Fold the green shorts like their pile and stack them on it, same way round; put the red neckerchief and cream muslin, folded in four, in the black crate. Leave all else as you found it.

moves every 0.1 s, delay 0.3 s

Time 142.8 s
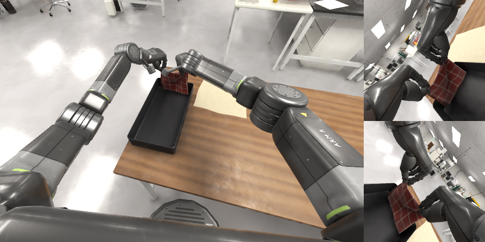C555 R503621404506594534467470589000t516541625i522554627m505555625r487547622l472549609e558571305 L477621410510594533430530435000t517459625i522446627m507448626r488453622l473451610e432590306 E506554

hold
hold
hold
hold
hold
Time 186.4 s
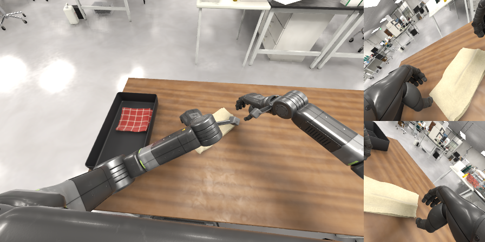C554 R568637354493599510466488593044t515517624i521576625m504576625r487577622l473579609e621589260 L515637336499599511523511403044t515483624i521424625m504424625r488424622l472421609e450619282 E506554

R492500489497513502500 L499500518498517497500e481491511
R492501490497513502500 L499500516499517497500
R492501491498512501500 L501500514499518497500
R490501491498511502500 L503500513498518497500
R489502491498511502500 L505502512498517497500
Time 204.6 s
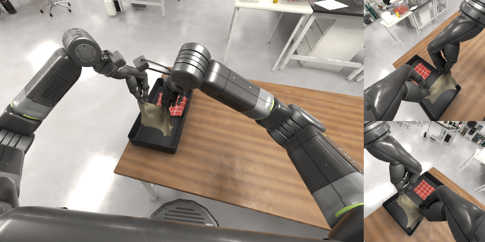C554 R487599334474595483492515599000t517542625i522555627m503548624r488548619l472549609e573583300 L467599339514595472442485420000t516463625i521449626m507450626r488453622l472451609e394585288 E506554

L499499498
hold
hold
hold
hold
hold
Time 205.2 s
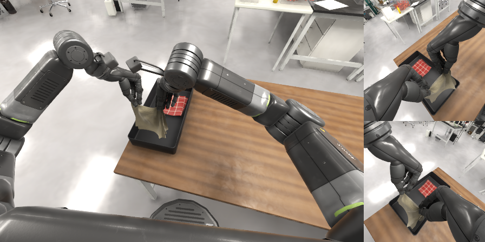C554 R483600332474594480487517598000t517542625i522555627m502548624r488548619l472549609e571581301 L463600337514594470444483419000t516463625i521449626m507450626r488453622l472451609e390584285 E506554

hold
hold
R501501500 L501501501
R501504502 L500504502
R501507504500499500500 L500507504
R501509506 L500509506
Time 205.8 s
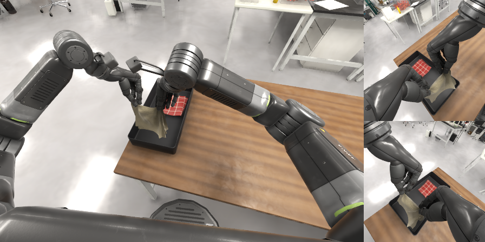C554 R483600332474594480487517598000t517542625i522555627m502548624r488548619l472549609e571581301 L463600337514594470444483419000t516463625i521449626m507450626r488453622l472451609e390584285 E506554

R501512506500499500500 L501512507500501501500
R501514506499499500500 L501514506
R501515503 L501515503499501501500
R501516501499499500500 L500516501
R501517499 L500517499499501500500
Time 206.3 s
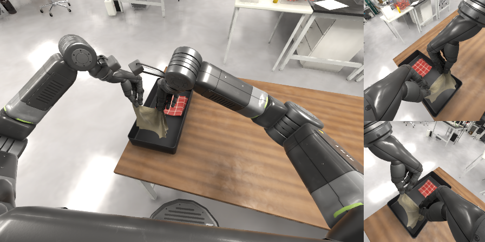C554 R483604335474594480486517598000t517542625i522555627m502548624r488548619l472549609e571582301 L463604340514594470444482419000t516463625i521449626m507450626r488453622l472451609e391585285 E506554

R502517499499499500500 L501517499
R502517500 L501517499
R502517500499499500500 L501517500499500501500
R501517500498499500500 L501516500498501501500
R501517501498498500500 L501516501498502501500
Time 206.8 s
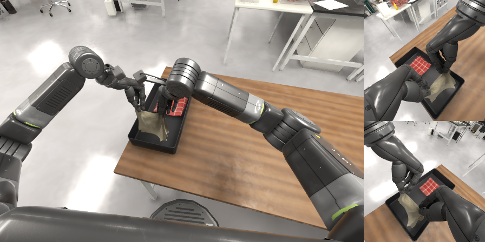C554 R483613336474594477485519597000t517542625i522555627m502548624r488548619l472549609e572587299 L463613341513594468443481420000t516463625i521449626m507450626r488453622l472451609e392588284 E506554

R502516503 L502515503499502501500
R503515505499498500500 L502515506499502501500
R504514508499498500500 L503513509499502501500
R504512511499498500500 L504511511
R505511513499498500500 L504510512500501501500
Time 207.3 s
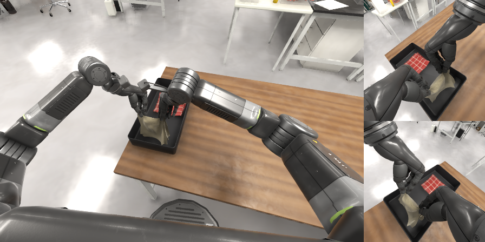C554 R483622337475593474483522596000t517542625i522555627m502548624r488548619l472549609e572590297 L463622342511593465441478422000t516463625i521449626m508450626r488453622l472451609e394591283 E506554

R505509513499499500500 L504510512500501501500
R504509513499499500500 L503510513499501501500
R504510512499499500500 L503510513499501501500
R504511512499499500500 L503510512499502501500
R505511512498499500500 L504511511
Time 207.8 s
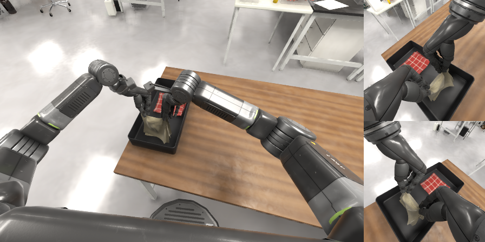C554 R485628343476593472480524595000t517542625i522555627m502548624r488548619l472549609e571591296 L465628347509593464440476424000t516463625i521449626m508450626r488453622l472451609e398593287 E506554

R505512512 L504511511499501501500
R505512512499499500500 L504511512
R504512511499499500500 L503511512499500501500
R504512510 L503512511
R504512510499500501500 L503512510499500500500
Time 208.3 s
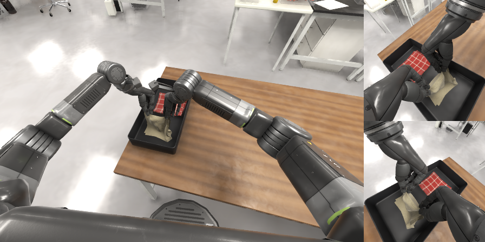C554 R486635349476592468478527594000t517542625i522555627m502548624r488548619l472549609e568592296 L466635354507592461438473426000t516463625i521449626m508450626r488453622l472451609e406595292 E506554

R504512510e495498502 L503512510
R504512511 L503512510
R504512511 L503512511500500501500
R504512511500500500500 L503512511
R504512511 L503512511
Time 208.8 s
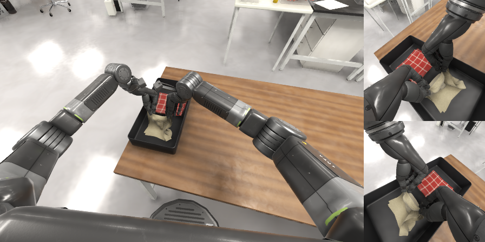C554 R487642355476591466477528593000t517542625i522555627m502548624r488548619l472549609e565591297 L468642360507591459438472427000t516463625i521449626m508450626r488453622l472451609e412596295 E506554

R504512511499500500500 L503512510499500500500
R504512510 L503511510
R504511509 L503510510
R504509508500500500500e490494503 L502509509500500501500
R504506506e493492504 L502506506
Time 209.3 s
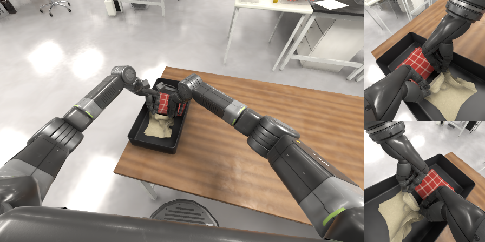C554 R489648361476591465477530593000t517542625i522555627m502548624r488548619l472549609e560591297 L469648365507591458438471427000t516463625i521449626m508450626r488453622l472451609e419595299 E506554

R503503505500500500500e495493504 L502504503
R502502502 L501502501
hold
hold
L500498499
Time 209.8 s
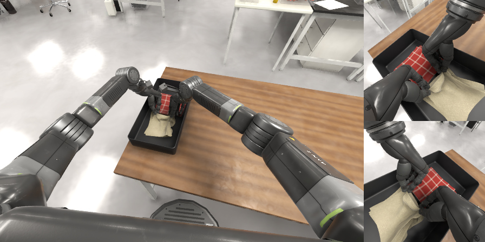C554 R490653364476590465477530593000t517542625i522555627m502548624r488548619l472549609e557589298 L470653369506590458438470427000t516463625i521449626m508450626r488453622l472451609e423595301 E506554

hold
Lt505457475
Rt503535481i497476489m502494496r500502501l499503500 L500498499t504463480i498521489m497510494r500498500l500498500
R502498499t500514493i498491495m501503499r499509502l499508501 L500497500t501482492i499505497m497499497r500492500l499492501
R502497500t499492499i499507499m500513501r500514502l499514500e501494503 Lt499503498i500492499m498487500r500488500l499486500
Rt498486500i499508498m501514501r500513501l500512500e501492504 Lt499510500i500486500m501487500r500485501l500488500
R502497500t498483501i499508498m502513501 L501497500t499513501i500488499m501488501r500491500
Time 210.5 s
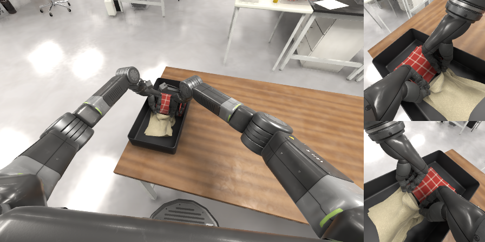C554 R490652364476590465477530593000t517543624i522557627m503550624r488552620l472552610e557589298 L470653369506590458438470427000t516461625i521447626m503450625r488450621l472448610e423595301 E506554

R501496499t499491501i500505500m501506501l501506500 L501496500t500508501i500493500m500494500r500493500l501495500
Rt500498500i500501500m500501500e500495502 Lt500502500i500499500m500498500r500497500
Li500502500
Ri500499500 Lm500501500
Rm500499500 Li500501500
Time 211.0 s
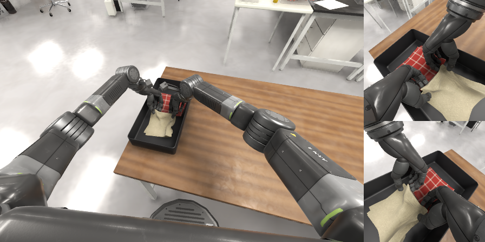C554 R490652365476590465477530593022t515528624i521565625m504566625r488564621l472566610e558587299 L470652370506590458438470427022t515472624i521434625m504435625r488435622l472434610e423594301 E506554

hold
hold
L501498499
L502498498
R501499498
L502498498
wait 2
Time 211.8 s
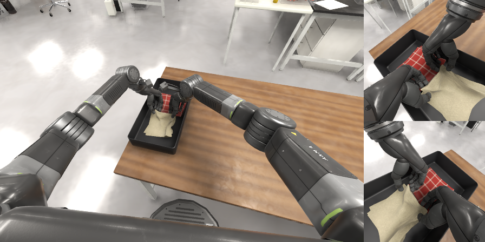C554 R490652365476590465477530593020t515529624i521564625m504564625r488564621l472567610e558586300 L470652370506590458438470427020t515471624i521436625m504436625r488435622l472433610e423594301 E506554

R502497501 L501497502
R503494504501500500500e499494503 L502495505501500500500
R503491508502500500500e499490505 L503492508502500499500
R503489509503500499500e500488504 L503489508503500499500
R502485505504500499500 L502485505503500499500
R501481500505501499500 L501481501504500499500
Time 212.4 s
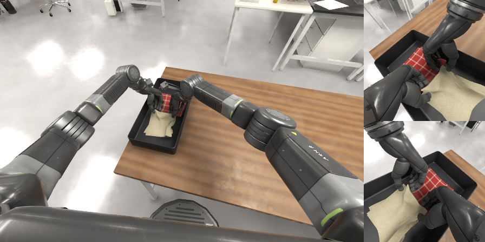C554 R491651366476590465477530593020t515529624i521564625m504564625r488564621l472567610e558585300 L470651371506591458438470427020t515471624i521436625m504436625r488435622l472433610e424594302 E506554

R502478498505501499500 L500478498505500499500
R502477497505501499500 L500477497506500499500
R502476497505501499500 L499476497505499499500
R502477496505501498500 L499477497505498500500
R502478496504501498500 L499478496504498500500
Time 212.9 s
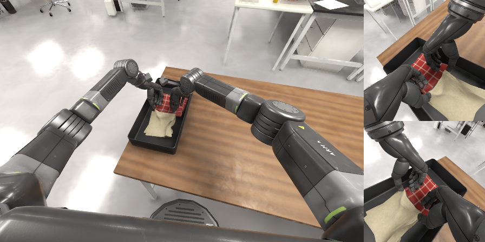C554 R491643368477593472479523595020t515529624i521564625m504564625r488564621l472567610e563580302 L471643373508593465438477425020t515471624i521436625m504436625r488435622l472433610e420592301 E506554

R501478495504502499500 L498478495504498500500
R501478493503503499500e509488503 L497478494504498499500e485495496
R501479491503503499500 L497479493503497500500
R501479490503503498500 L497479491503497500500
R501480490502503499500 L497480490503497500500
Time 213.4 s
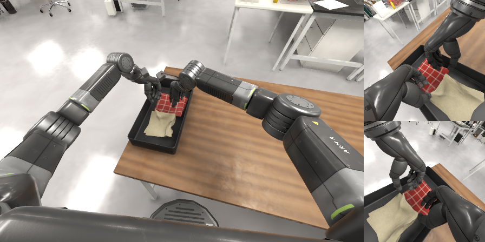C554 R492633367479596480481517597020t515529624i521564625m504564625r488564621l472567610e568577303 L470633372509596472440483422020t515471624i521436625m504436625r488435622l472433610e415592299 E506554

R501481490502503499500 L496481490502497500500
R501484490502502499500 L496484491502498500500
R501487492 L497487493502498500500
R501491494501501499500 L498491495
R501494496 L500495497
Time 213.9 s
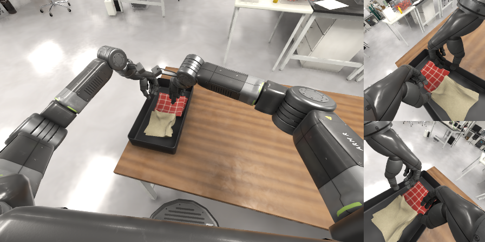C554 R492623363480597486488512598020t515529624i521564625m504564625r488564621l472567610e573571304 L468623369511597478444488418020t515471624i521436625m504436625r488435622l472433610e406590296 E506554

hold
hold
hold
R500501497500501500500t500497500i500503500m500503500r500504500l500503500 L498497498t500503500i500497500m500497500r500497500l500496500
R499504495501501499500t500491500i500509500m500509500r500509500l500509500 L496496497501500501500t500509500i500491500m500491500r500491500l500491500
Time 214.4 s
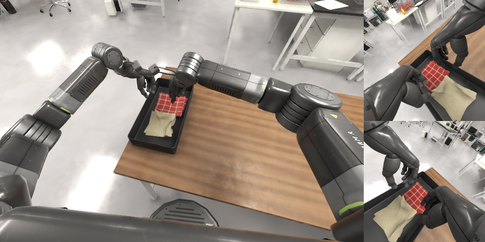C554 R492620361481597487489511599020t515529624i521564625m504564625r488564621l472567610e574570304 L467620367511597479445489417020t515471624i521436625m504436625r488435622l472433610e405589295 E506554

R497509491501502497500t500486500i500514500m500514500r500512500l500513500 L492495497502499502500t500514500i500486500m500486500r500486500l500487500
R495511490502502496500t500485500i500514500m500514500r500513500l501511499 L489494496502499503500t500516500i500484500m500484500r500485500l501487500
R494514488502503495500t500490500r500510500l500508499 L486493495502500503500r500489500
R494516487503504495500l500505500 L485492493503500503500l500494499
R494518486502504495500 L485492492503499503500i500498500l500496499
R495519487502504495500m500501500l500501500e488506500 L485492492503499503500
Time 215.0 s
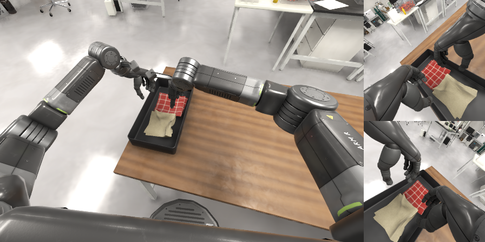C554 R491624358485598489492510599050t515514624i521580625m504580625r488579621l473581609e571572304 L463618366509598482446489416053t515487624i521419626m504419625r488419622l473418610e402588293 E506554

R496518489502504495500 L485493491503499503500l500499500
R495519489503504495500 L486494490504499503500
R496519490503504496500 L486494489504499503500
R495519490502503497500 L486494489505498502500
R497519491502504497500 L486494488505498501500
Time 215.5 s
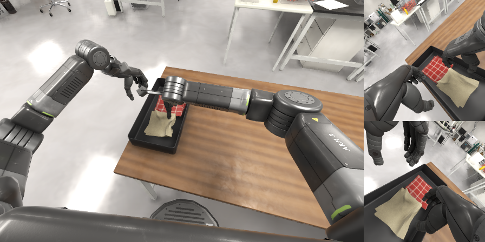C554 R488633353493600494500506600056t515511624i521582625m504582625r488583621l472585609e566576304 L455615363504599487448491415059t515491624i521416625m504416625r488415622l473413609e395586288 E506554

R496520490502504498500 L487495486505498501500
R497518492502503498500 L488495486505498501500
R498516493502503499500 L490496488504498501500
R498512495502502499500 L492497490503499501500
R499509496501502499500 L495498492502499501500
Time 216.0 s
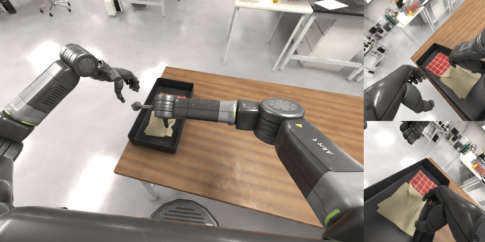C554 R486644349498600498506502600056t515511624i521582625m504582625r488583621l472585609e561582302 L448613358501600496451497413059t515491624i521416625m504416625r488415622l473413609e387584280 E506554

hold
L500498498
hold
hold
R501500499e499504497
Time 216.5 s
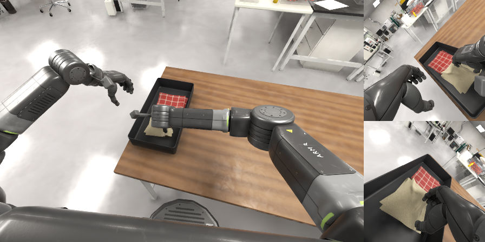C554 R485649347500600500510500600056t515511624i521582625m504582625r488583621l472585609e558585301 L444612355500600500453500412059t515491624i521416625m504416625r488415622l473413609e383583276 E506554

R501503499e499507496
R501505499e498509495
R500505499e498509496
R500504499e498508496
R501506499e498508496
R501505499
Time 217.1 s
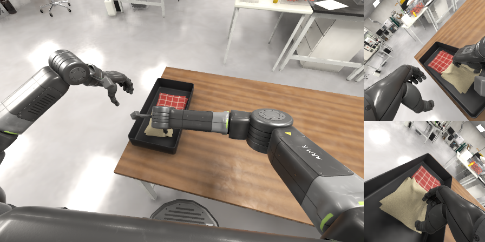C554 R485650347500600500509500600056t515511624i521582625m504582625r488583621l472585609e558588299 L444613355500600500453500412059t515491624i521416625m504416625r488415622l473413609e383583276 E506554

R501506499
R501505499
R501505499
R501504499
R501505499
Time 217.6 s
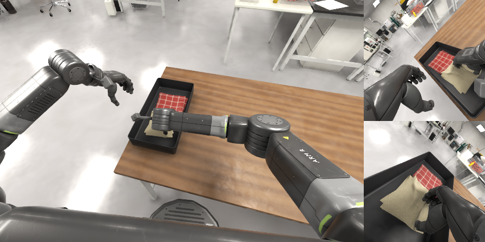C554 R485654347500600500509500600056t515511624i521582625m504582625r488583621l472585609e558590298 L444612355500600500453500412059t515491624i521416625m504416625r488415622l473413609e383583276 E506554

R501505499
R501499499t500501500
hold
hold
hold
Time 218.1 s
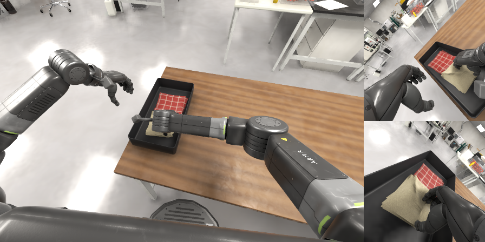C554 R485656348500600500510500600057t515511624i521582625m504583625r488583621l472585609e557591297 L444612355500600500453500412059t515491624i521416625m504416625r488415622l473413609e384583276 E506554

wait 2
R501495499
R501490499
R501483499
R501478499
R501474499
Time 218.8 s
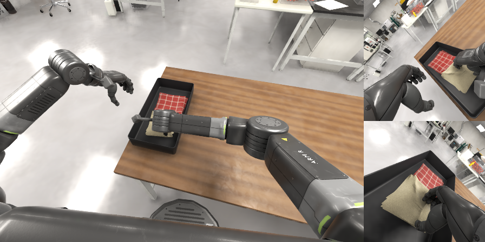C554 R485654347500600500509500600056t515511624i521582625m504583625r488583621l472585609e558591298 L444612355500600500453500412059t515491624i521416625m504416625r488415622l473413609e383583276 E506554

R501474498
R501481499
hold
hold
hold
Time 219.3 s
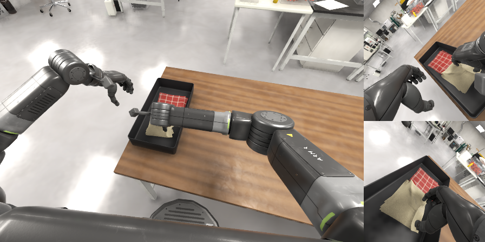C554 R485643347499600500509500600056t515511624i521582625m504583625r488583621l472585609e559587300 L444612355500600500453500412059t515491624i521416625m504416625r488415622l473413609e383583276 E506554

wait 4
R500499501501499499500t500494500i500506500m500505500r500506500l500505500
R498499502502499498500t500489500i500512500m500511500r500511500l500508499
R497499504502498497500t500484500i500515500m500515500r500514500l501510497
R496499505503497496500t500483499i500513500m500517500r500515500l501510495
R495499507504496495500t500487499i500509500m500513500r500513500l500509496
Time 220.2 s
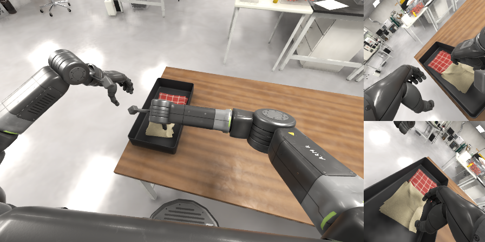C554 R485643348500600500509500600062t515508624i521586625m504586625r487586621l472589609e558586300 L444612355500600500453500412059t515491624i521416625m504416625r488415622l473413609e383583276 E506554

R494499508505496494500i500507499l499507496
R493499507505496493500l499507497
R494499506505495493500
R494499506505495493500e486500498
R495499506505495493500e486503497
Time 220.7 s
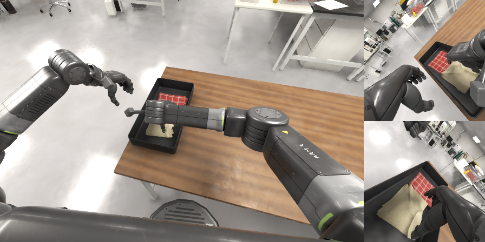C554 R482643352509599507503493600096t515488623i521604625m504606625r487606622l473600604e553585300 L444612355500600500453500412059t515491624i521416625m504416625r488415622l473413609e383583276 E506554

R495499505504496493500e486504496
R496499504504496493500e488504496
R496499504504496494500e489504496
R497499503504496494500e490504496
R497500503504497495500
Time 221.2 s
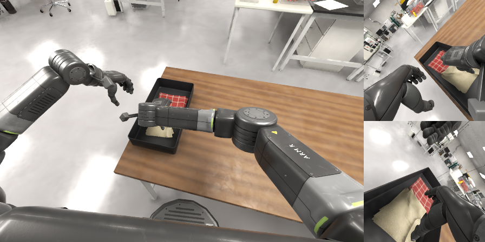C554 R480643355519597514494486599096t515488623i521605624m504606625r487606622l472604602e547585300 L444612355500600500453500412059t515491624i521416625m504416625r488415622l473413609e384583276 E506554

R497500502504497496500e491505496
R498500502503497496500
R498500502502497497500e493506495
R498500502502498498500
R499503501
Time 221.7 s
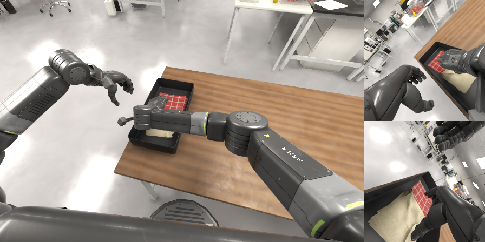C554 R478643358528594522487481597096t515488623i521605624m504606625r487606622l472604602e543587298 L445612355500600500453500412059t515491624i521416625m504416625r488415622l473413609e384583276 E506554

R499507500501500499500
R500512500
R500514500
R500514500
R500511499e495511492
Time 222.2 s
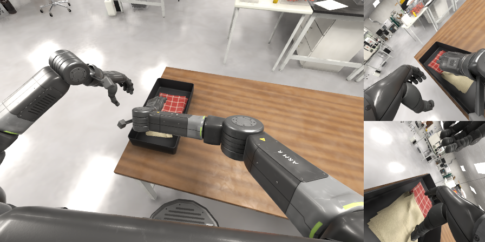C554 R477646359531592525483479596096t515488623i521605624m504606625r487606622l472604602e540590295 L445613355500600500453500412059t515491624i521416625m504416625r488415622l473413609e384583276 E506554

R501508499e496511493
Re498507495
hold
hold
hold
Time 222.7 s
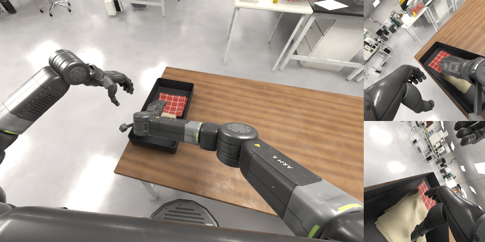C554 R477651359531592525483479596096t515488623i521605624m504606625r487606622l472604602e538593293 L445612355500600500453500412059t515491624i521416625m504416625r488415622l473413609e384583276 E506554

R501500499
R502501498
R503502498
R505502498
R506502498500500501500
R507501497
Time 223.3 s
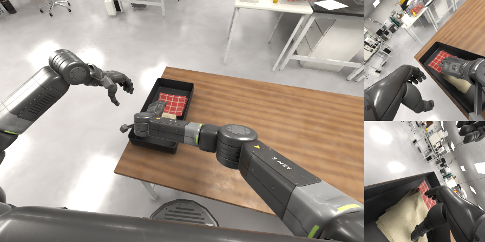C554 R477653359531592525483479596096t515488623i521605624m504606625r487606622l472604602e538594292 L445612355500600500453500412059t515491624i521416625m504416625r488415622l473413609e384583276 E506554

R507499497
R507498497
R508498498
R508498498
R507497498
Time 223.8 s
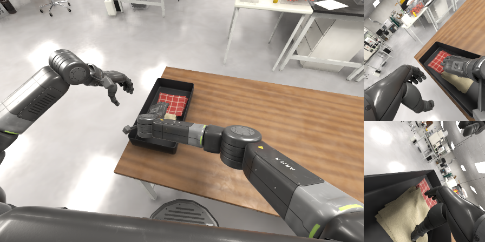C554 R480653358530592525483479596096t515488623i521605624m504606625r487606622l472604602e541595293 L445612355500600500453500412059t515491624i521416625m504416625r488415622l473413609e384583276 E506554

R507496498
R507496498
R507496497
R508496497
R508496498
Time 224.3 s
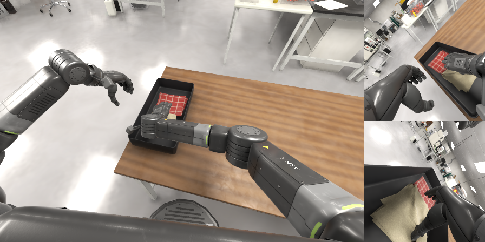C554 R483653358530592525484479596096t515488623i521605624m504606625r487606622l472604602e545596293 L444612355500600500453500412059t515491624i521416625m504416625r488415622l473413609e384583276 E506554

R507497498
R507497498
R507498497
R508498497
R508499497
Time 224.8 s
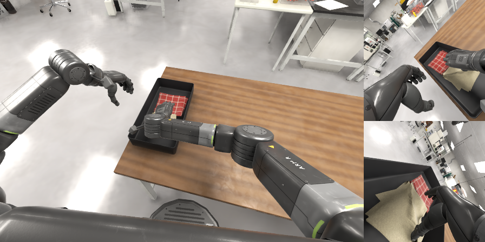C554 R486651357530592525484479596096t515488623i521605624m504606625r487606622l472604602e550596294 L444612355500600500453500412059t515491624i521416625m504416625r488415622l473413609e384583276 E506554

R508500498
R506500498
R505501498
R504501498
R503501498
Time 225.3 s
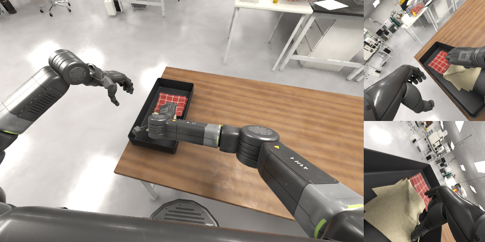C554 R489651356530592525483479596096t515488623i521605624m504606625r487606622l472604602e553597294 L444612355500600500453500412059t515491624i521416625m504416625r488415622l473413609e383583276 E506554

hold
hold
R501499499
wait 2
R501495499t500509502i500492501m500495500r500494500l500496502
R501492499t500515502i500486501m500489500r500489500l500492504e499494504
R500488500500501499500t500514501i500486500m500488500r500488500l500492504
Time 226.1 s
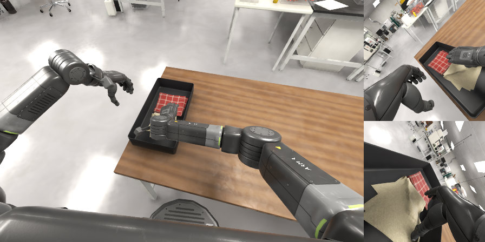C554 R491652356530592525484479596096t515488623i521605624m504606625r487606622l472604602e555597293 L444612355500600500453500412059t515491624i521416625m504416625r488415622l473413609e383583276 E506554

R500485500i500489500m500488500r500488500l500494503
R498484499i500488500m500488500r500488500l500492503
R498484499t500502498i500487500m500488500r500488500l500488503
R498486499498500502500t500508500i500488500m500488500r500488500l500485502
R497488498496500504500t500512500i500489500m500488500r500488500l500486501
